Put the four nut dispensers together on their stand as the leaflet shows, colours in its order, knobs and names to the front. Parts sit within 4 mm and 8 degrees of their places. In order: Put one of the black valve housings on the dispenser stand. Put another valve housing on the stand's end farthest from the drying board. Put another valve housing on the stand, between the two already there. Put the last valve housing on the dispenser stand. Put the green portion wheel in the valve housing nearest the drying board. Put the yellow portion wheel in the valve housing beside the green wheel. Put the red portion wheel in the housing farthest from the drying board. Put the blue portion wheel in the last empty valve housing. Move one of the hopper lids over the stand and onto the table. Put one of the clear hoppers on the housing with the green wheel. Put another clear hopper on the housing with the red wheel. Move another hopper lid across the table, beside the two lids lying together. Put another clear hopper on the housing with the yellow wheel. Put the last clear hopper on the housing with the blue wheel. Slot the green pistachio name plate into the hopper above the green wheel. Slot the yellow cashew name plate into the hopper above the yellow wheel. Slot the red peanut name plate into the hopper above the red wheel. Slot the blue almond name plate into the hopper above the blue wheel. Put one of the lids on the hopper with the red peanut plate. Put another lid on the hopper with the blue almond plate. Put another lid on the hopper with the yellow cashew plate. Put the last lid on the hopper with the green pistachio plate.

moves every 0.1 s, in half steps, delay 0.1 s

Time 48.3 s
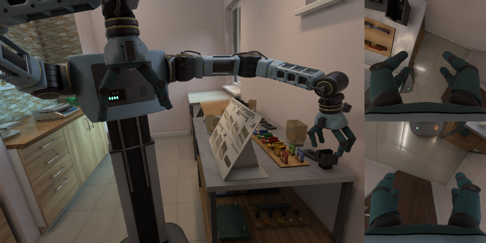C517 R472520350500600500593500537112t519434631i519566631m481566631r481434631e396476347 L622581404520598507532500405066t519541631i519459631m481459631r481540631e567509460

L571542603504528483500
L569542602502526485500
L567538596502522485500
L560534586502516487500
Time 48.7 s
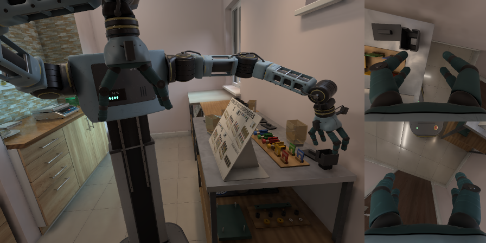C517 R472520350500600500593500537112t519434631i519566631m481566631r481434631e396476347 L634589420530595505516500401066t519541631i519459631m481459631r481540631e566509467

L545526567500510492500
L531516548
L516508526
hold
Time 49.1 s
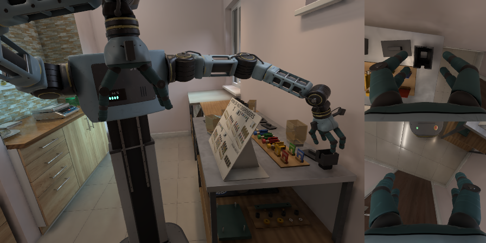C517 R472520350500600500593500537112t519434631i519566631m481566631r481434631e395476347 L642593431534594503510500401066t519541631i519459631m481459631r481540631e565510469

hold
hold
L499506501500502500500
L499516501500506500500
L499532501500510500500
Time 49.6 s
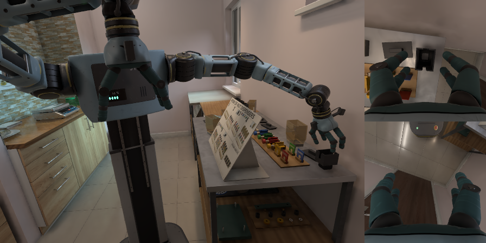C517 R472520350500600500593500537112t519434631i519566631m481566631r481434631e396476347 L643594432534594503510500401066t519541631i519459631m481459631r481540631e565510469

L497546503500514500500
L497550503500512500500
L497550503t500494500i500506500m500506500r500494500
L497538500t500488500i500512500m500512500r500488500
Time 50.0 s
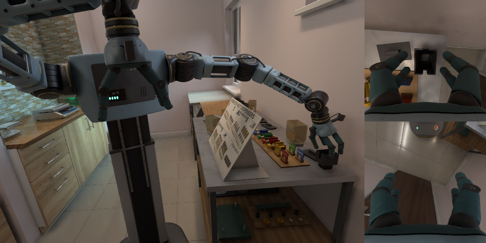C517 R472520350500600500593500537112t519434631i519566631m481566631r481434631e396476347 L643601432534594501504500400066t519541631i519459631m481459631r481540631e566512466

L497528500t500488500i500512500m500512500r500488500
L496516501t500499500i500502500m500502500r500498500
Lt500492499i500513498m500513498r500488498
Lt500482495i500527492m500527492r500473492
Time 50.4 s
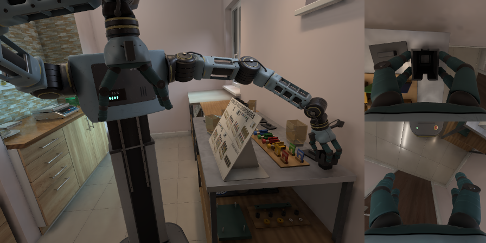C517 R472520350500600500593500537112t519434631i519566631m481566631r481434631e396476347 L643606432534594501503500400048t519531631i519468631m481468631r481532631e566515463

Lt500473491i500540484m500540484r500460484
Li500538484m500538484r500462484
Lt500476492i500537485r500463485
Lt500477493i500536486m500537485r500465486
Lt500478493m500536486
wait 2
L499486501i500535486m500535486r500466486
L494472503
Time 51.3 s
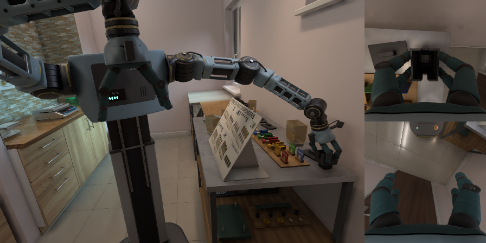C517 R472520350500600500593500537112t519434631i519566631m481566631r481434631e396476347 L643607432534594501502500400044t519529630i519469631m481470631r481529631e566515463

L481446503t500479493i500535487r500467487
L462424505
L444404508
Re503500500 L434390511e469462596
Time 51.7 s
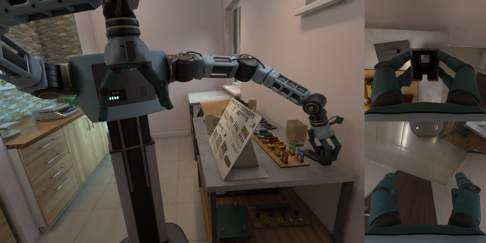C517 R472520350500600500593500537112t519434631i519566631m481566631r481434631e396476347 L641600432534594501502500400044t519529630i519469631m481470631r481529631e565511469

L427384512
L422386512
L423396511
L429408511
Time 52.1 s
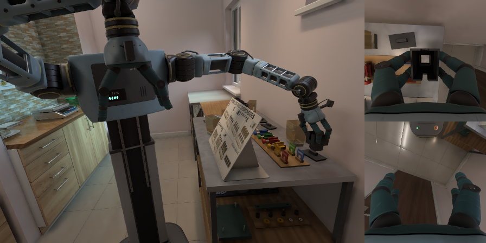C517 R471520350500600500593500537112t519434631i519566631m481566631r481434631e396476347 L630582434535594501502500400044t519529630i519469631m481470631r481529631e559505485

L442438510
L454466509501500501500
L470488506
hold
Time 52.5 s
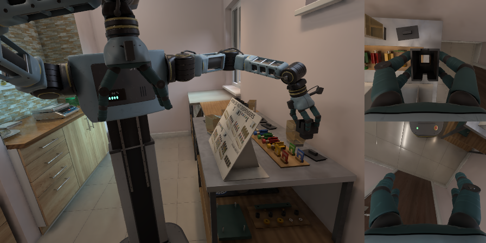C517 R471520350500600500593500537112t519434631i519566631m481566631r481434631e396476347 L620571435535594501502500400044t519529630i519469631m481470631r481529631e554503494

hold
hold
hold
B496501505
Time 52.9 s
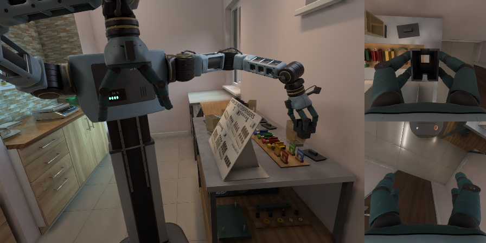C517 R472520350500600500593500537112t519434631i519566631m481566631r481434631e396476347 L618571435534594501502500400044t519529630i519469631m481470631r481529631e553502495

B486505519
B473510537
B463513551
B458514556
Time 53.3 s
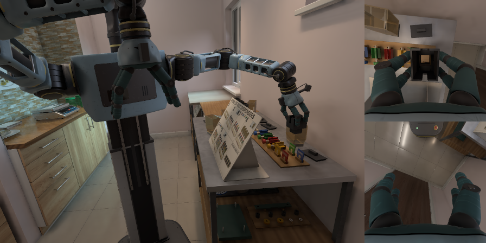C517 R478520359500600501590500544112t519434631i519566631m481566631r481434631e401476351 L618570455534594504510501400044t519529630i519469631m481470631r481529631e550502507

B461513552
B471510539
B485506521
B492505514
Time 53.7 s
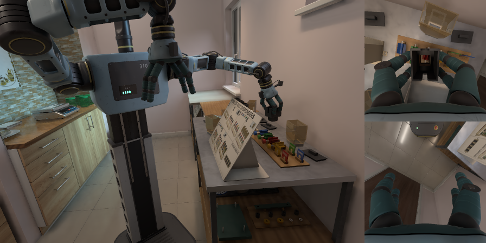C517 R488519385500600499583501555112t519434631i519566631m481566631r481434631e414476363 L614571498533594507523499403044t519529630i519469631m481470631r481529631e539502539

B487510523
B476517541
B468523554
B465524557
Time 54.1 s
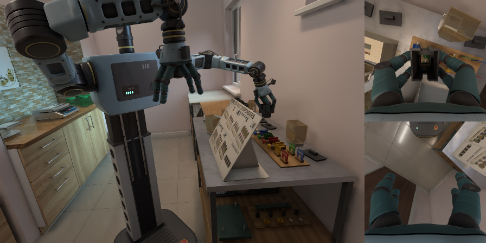C517 R496521393500600501578500562112t519434631i519566631m481566631r481434631e422476369 L611570517532594512531501405044t519529630i519469631m481470631r481529631e534502554

B469522550
B478516536
B491507517
hold
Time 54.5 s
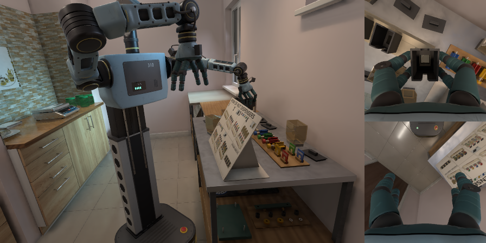C517 R505519421500600499569501572112t519434631i519566631m481566631r481434631e436476384 L603571559531594514543499410044t519529630i519469631m481470631r481529631e521502583

hold
hold
hold
hold
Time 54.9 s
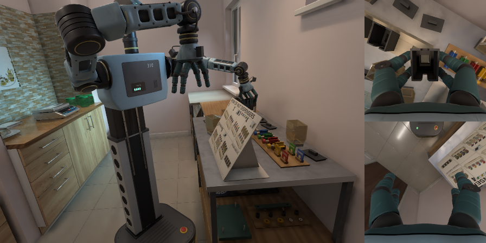C517 R505520417500600500570500572112t519434631i519566631m481566631r481434631e437476384 L604570555531594515543501410044t519529630i519469631m481470631r481529631e520502583

hold
hold
hold
hold
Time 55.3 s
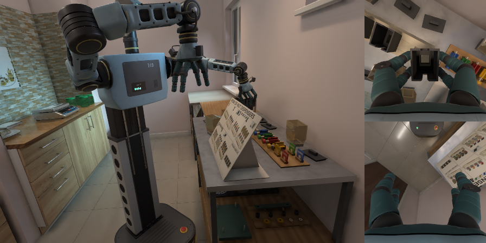C517 R505520418500600500569500572112t519434631i519566631m481566631r481434631e437476384 L603570556531594515543500410044t519529630i519469631m481470631r481529631e520502583

hold
hold
L497500505500506500500
L497502509500516500500
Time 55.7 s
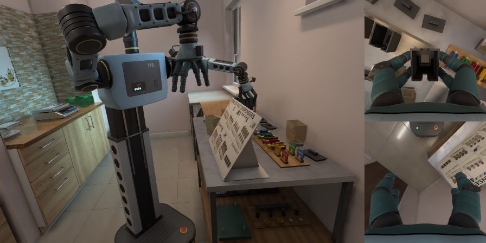C517 R505520418500600500570500572112t519434631i519566631m481566631r481434631e437476384 L604571556531594515543500410044t519529630i519469631m481470631r481529631e520502583

L497510518500532500500
L499516528500546500500
L499522534500556500500
L499522534500558500500
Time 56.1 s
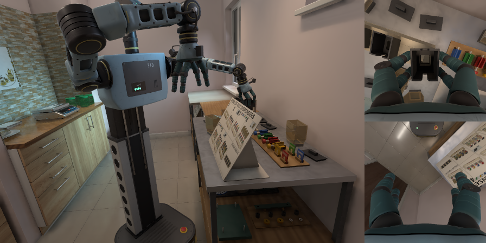C517 R505520418500600500570500572112t519434631i519566631m481566631r481434631e437476384 L604573559532594509526501403044t519529630i519469631m481470631r481529631e518502584

L497520530500546500500
L497514524500532500500
L497508516500518500500
hold
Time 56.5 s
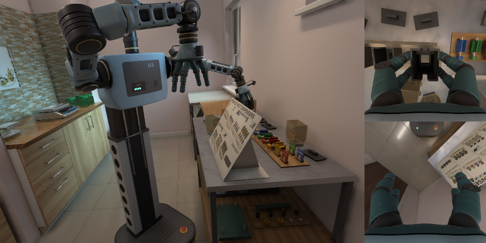C517 R505520418500600500570500572112t519434631i519566631m481566631r481434631e437476384 L604576564533594501501501400044t519529630i519469631m481470631r481529631e516502586

hold
hold
L497498499
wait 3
L497498499
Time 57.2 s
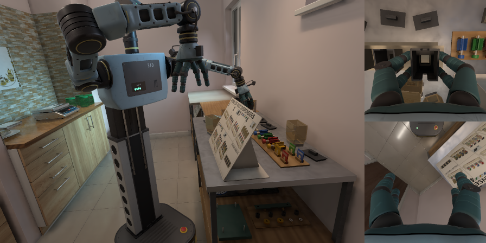C517 R505520418500600500570500572112t519434631i519566631m481566631r481434631e437476384 L604577564533594500498501400044t519529630i519469631m481470631r481529631e515502586

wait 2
L497500499
L496504499t500480495i500535486r500466487
L496508499
L496510499
L496512499e504506499
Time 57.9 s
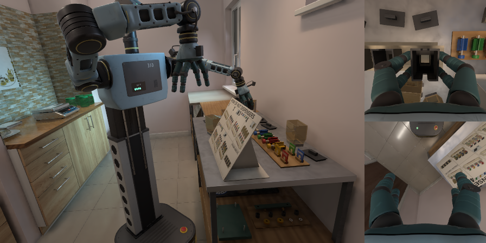C517 R505520418500600500570500572112t519434631i519566631m481566631r481434631e437476384 L604578564533594500498501400044t519529630i519470631m481470631r481529631e516502586

L496512499e504508499
L496512499e504508499
L496512499
L497512499
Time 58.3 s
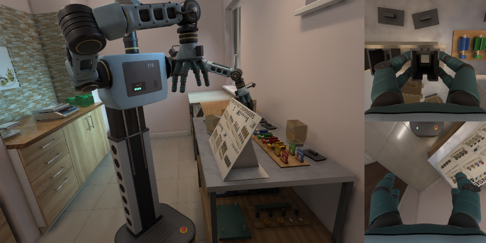C517 R505520418500600500570500572112t519434631i519566631m481566631r481434631e437476384 L604580564533594500498501400044t519529630i519470631m481470631r481529631e516503585

L497512499
L497512499
L496512501
L496512501
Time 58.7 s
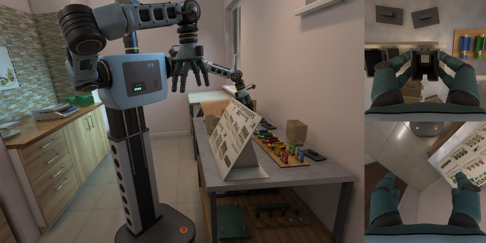C517 R505520418500600500570500572112t519434631i519566631m481566631r481434631e437476384 L604583564533594500498501400044t519529630i519470631m481470631r481529631e517503585

L496512501
L497512499
L497510499
L497508499
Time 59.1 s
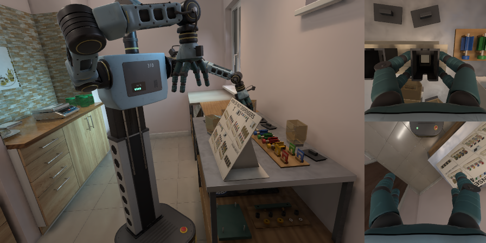C517 R505520418500600500570500572112t519434631i519566631m481566631r481434631e437476384 L604585564533594500498501400044t519529630i519470631m481470631r481529631e517503585

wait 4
Lt500489498i500519495m500519495r500482495
Lt500501500i500500501m500500501r500501500
Lt500502500i500498500m500498500r500502500
Lt500504500i500496500m500496500r500504500
Lt500508500i500492499m500492499r500508500
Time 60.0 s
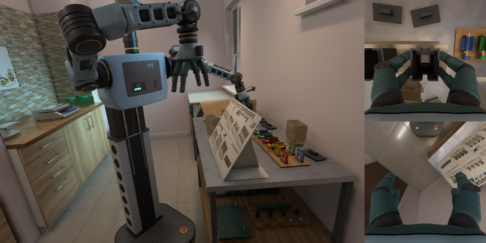C517 R505520418500600500570500572112t519434631i519566631m481566631r481434631e437476384 L604586564533594500498501400047t519531631i519468631m481468631r481532631e518503585

Lt500508500i500492499m500492499r500508500
Lt500505500i500495500m500495500r500506500
Li500499500r500502500
hold
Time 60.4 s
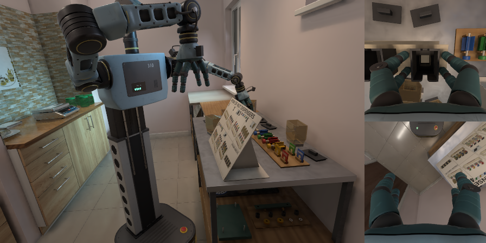C517 R505520418500600500570500572112t519434631i519566631m481566631r481434631e437476384 L604586564533594500498501400062t519539631i519461630m481461631r481539631e518503585

Lm500501500
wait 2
L498486501
L496472501
L496446501
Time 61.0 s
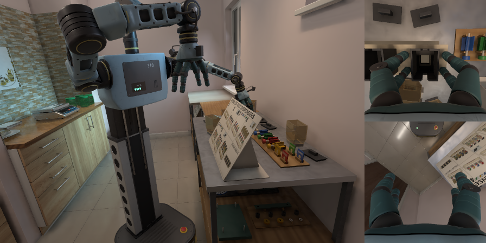C517 R505520418500600500570500572112t519434631i519566631m481566631r481434631e437476384 L604585564533594500498501400062t519539631i519461631m481461631r481539631e518503585

L497424499
L497406499e480496509
L496404495501500502500t500494500i500506500m500506500r500494500e484500508
L496430470501500508500t500497500i500504500m500504500r500496500
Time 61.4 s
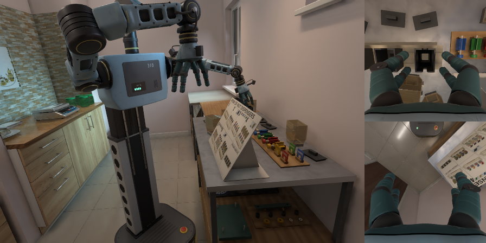C517 R505520418500600500570500572112t519434631i519566631m481566631r481434631e437476384 L604573564533594500498501400062t519539631i519461631m481461631r481539631e515502586

L494466439500498519500t500489499i500517498m500517498r500483498
L493512408501498527500t500495500i500505500m500505500r500495500
L492544393501498535500t500495500i500505500m500505500r500495500
L490564387500498538500i500503500m500503500r500497500
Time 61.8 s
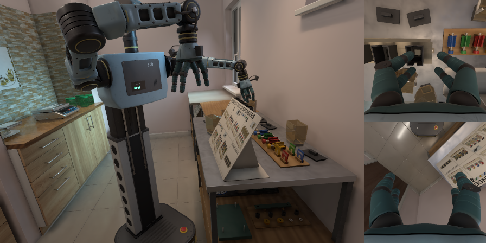C517 R505520418500600500570500572112t519434631i519566631m481566631r481434631e437476384 L603569554523597500499501400043t519530630i519471630m481472630r481528630e519502584

L489572386499498540500t500489498i500518496m500518496r500482496
L488576388499498540500t500498501i500501501m500501501r500499501
L488578388501500540500t500492499i500510498m500510498r500490498
L489580390500500538500t500503501i500492502m500492502r500508502
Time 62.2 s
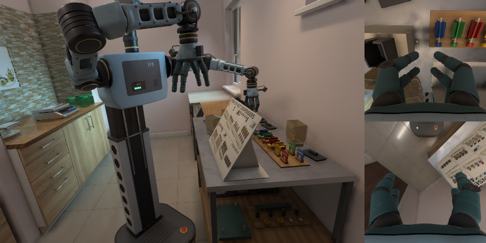C517 R505520418500600500570500572112t519434631i519566631m481566631r481434631e437476384 L601581535500600500500500400029t519525630i519479630m481479630r481521630e534505573

L487580391499500534500i500494501m500494501r500506501
L489576396499498528500
L487568405499498522500
L489552428501500515500
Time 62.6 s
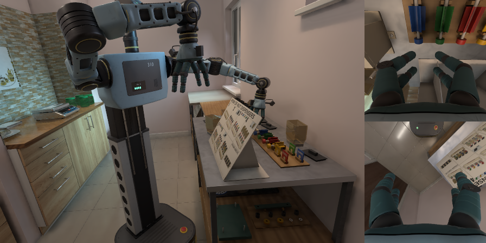C517 R505520418500600500570500572112t519434631i519566631m481566631r481434631e437476384 L599594518480598500500500400036t519526631i519474631m481474631r481526631e547511556

L492536450500500506500
L495518472
hold
hold
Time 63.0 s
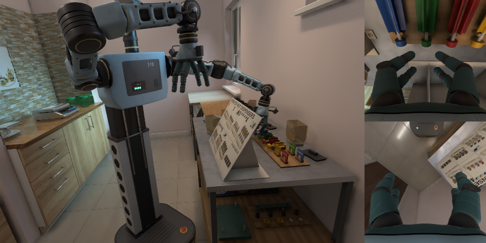C517 R505520418500600500570500572112t519434631i519566631m481566631r481434631e437476384 L599600509475597500501501400037t519526631i519473631m481473631r481527631e551516546

hold
hold
L496512501
L496528501
L496546501
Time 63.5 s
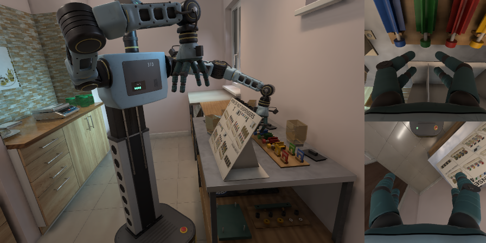C517 R505520418500600500570500572112t519434631i519566631m481566631r481434631e437476384 L599601509476597500501500400037t519526631i519473631m481473631r481527631e552516546

L497556499
L496554499
L497544499499500498500
L496524501
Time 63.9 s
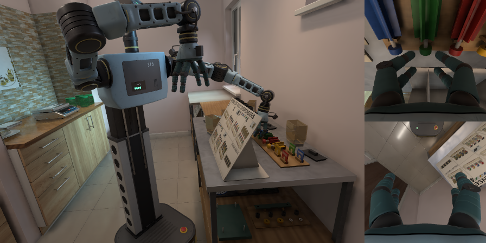C517 R505520418500600500570500572112t519434631i519566631m481566631r481434631e437476384 L598609509475597500500500400037t519527631i519473631m481473631r481527631e552520542

hold
hold
L498498501t500495500i500505500m500506500r500494500
Lt500489500i500511500m500512500r500488500
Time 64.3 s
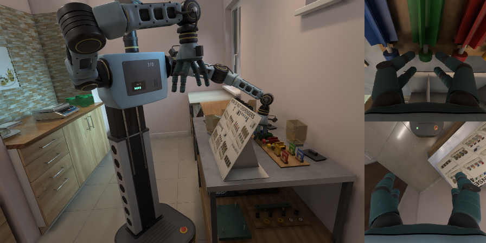C517 R505520418500600500570500572112t519434631i519566631m481566631r481434631e437476384 L598613509476597500501500400037t519526631i519473631m481473631r481527631e552522541

Lt500489500i500511500
Lt500497499i500505499m500505499r500495499
Lt500491496i500516494m500516494r500484494
Lt500482492i500529486m500526486r500474486
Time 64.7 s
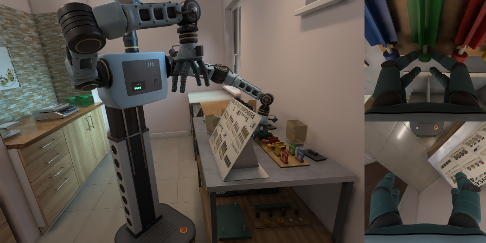C517 R505520418500600500570500572112t519434631i519566631m481566631r481434631e437476384 L598613509476597500501500400022t519518631i519480631m481483631r481517631e552522541

Lt500477489i500534481m500531482r500469482
Lm500521486r500479486
Lt500477490i500534481m500521487r500479487
Lt500478490
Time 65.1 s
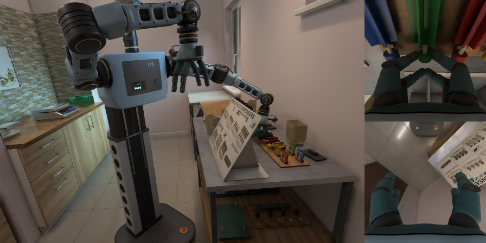C517 R505520418500600500570500572112t519434631i519566631m481566631r481434631e437476384 L599613509476597500501500400018t519516629i519483630m481495626r481505626e552522541

hold
hold
Lt500479491i500533482m500520488r500481488
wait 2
L496486499t500480491i500532483m500519489r500482489
L496470501
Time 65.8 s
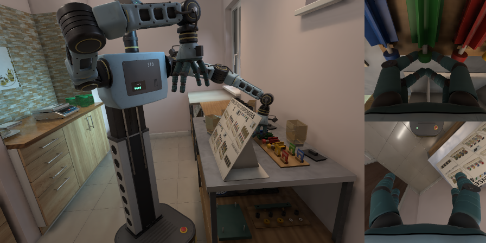C517 R505520418500600500570500572112t519434631i519566631m481566631r481434631e437476384 L599613509476597500501500400018t519516630i519482630m481495626r481505626e552522541

L494446508t500481492i500531484m500518490r500483490
L490426522m500517490
L483412552
L476406582i500530484r500483490
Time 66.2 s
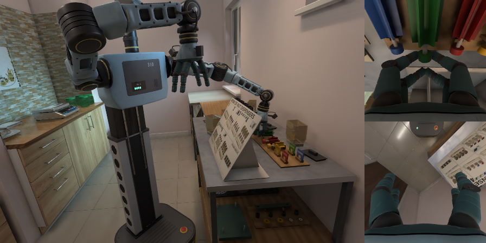C517 R505520418500600500570500572112t519434631i519566631m481566631r481434631e437476384 L598606510477597500500500400018t519516630i519482630m481495627r481505626e551518545

L473404602500500500500t500482492
L471406611499502498500
L471408615
L469412618e435470578
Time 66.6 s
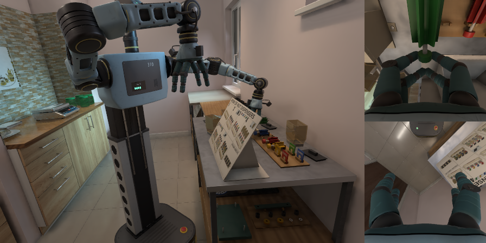C517 R505520418500600500570500572112t519434631i519566631m481566631r481434631e437476384 L595591525478597500500500400018t519516630i519482630m481495627r481505626e545510561

L469420624e437476571
L471430628500500500500e435482564
L471448628e441482551
L473468621e450486540
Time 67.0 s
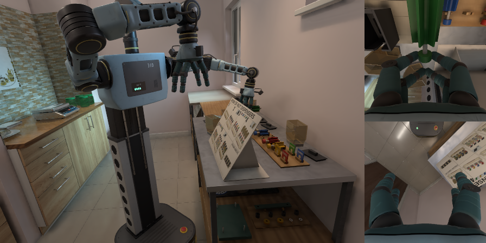C517 R505520418500600500570500572112t519434631i519566631m481566631r481434631e437476384 L591578544479598500500500400018t519516630i519482630m481495627r481505626e534505574

L478488598e465492527
L485500568
L491504537
L495502516
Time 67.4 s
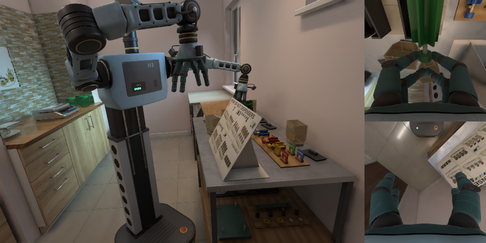C517 R505520418500600500570500572112t519434631i519566631m481566631r481434631e437476384 L587574562479598499500499400018t519516630i519482630m481495627r481505626e526503580

hold
hold
hold
hold
L496506501501502496500
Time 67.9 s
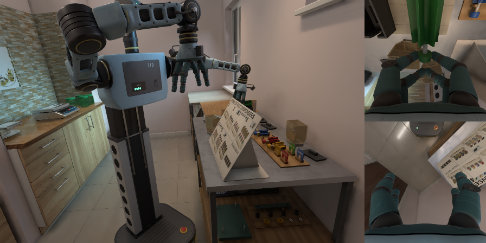C517 R505520418500600500570500572112t519434631i519566631m481566631r481434631e437476384 L587575564478598500500500400018t519516630i519482630m481495627r481505626e526503580

L494514502502502493500
L494520502
L494524502501500496500
L496524499
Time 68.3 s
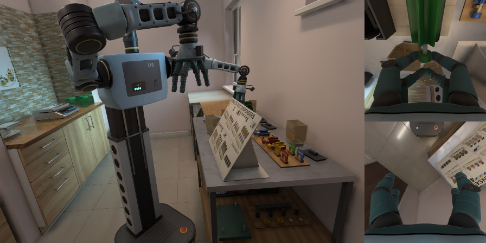C517 R505520418500600500570500572112t519434631i519566631m481566631r481434631e437476384 L587577564481598501499501400018t519516630i519482630m481495627r481505626e525503581

L497524499
L497524499
L498524501
L498524501
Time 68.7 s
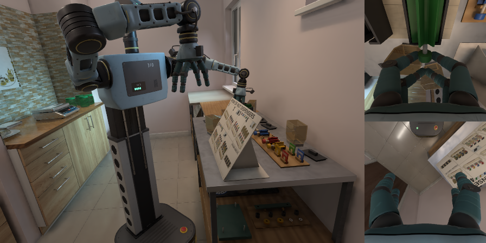C517 R505520418500600500570500572112t519434631i519566631m481566631r481434631e437476384 L587582564481598501499500400018t519516630i519482630m481495627r481505626e525503580

L498524501
L496524499
L496520499
L497514499
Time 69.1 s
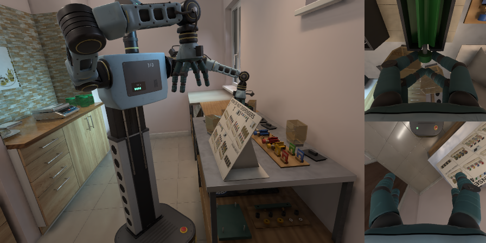C517 R505520418500600500570500572112t519434631i519566631m481566631r481434631e437476384 L587586564481598501499500400018t519516630i519482630m481495627r481505626e527504579

hold
hold
hold
hold
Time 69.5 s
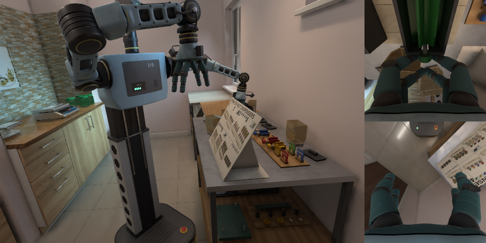C517 R505520418500600500570500572112t519434631i519566631m481566631r481434631e437476384 L587588564481598501499500400018t519516630i519482630m481495627r481505626e527504579

Lt500491497i500516494m500508496r500491496
Lt500501500i500501500m500499500r500499500
Lt500502500i500498500m500498500r500502500
Lt500504500i500496500m500496500r500504500
Lt500508501i500492500m500488502r500513502
